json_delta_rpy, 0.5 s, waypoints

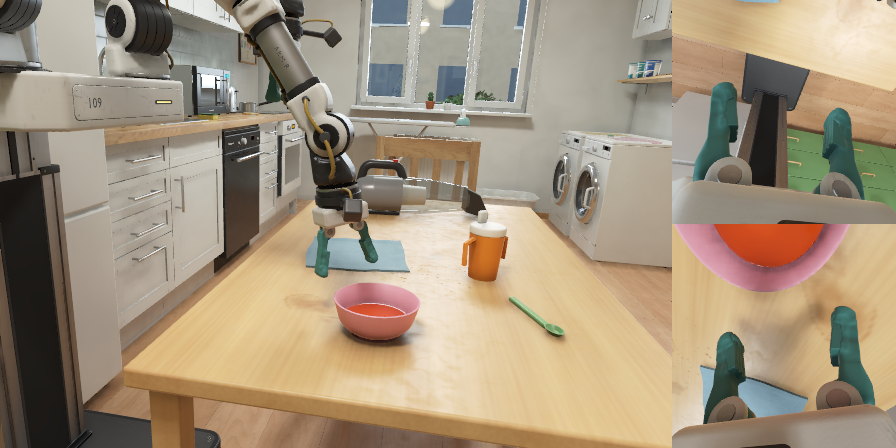R 546 -83 823, 17 1 -99, -77 -62 -14, 72. L 400 43 1066, 0 0 -100, 0 -100 0, 72. Camera 647 -783 1069, -16 95 -25, 98 18 4

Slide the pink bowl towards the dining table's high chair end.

{"right": {"position": {"x": 18.6, "y": -17.9, "z": -35.8}, "rotation": {"roll": 0.0, "pitch": -0.1, "yaw": 0.5}}, "left": {"position": {"x": 0.2, "y": -0.8, "z": -0.3}}}
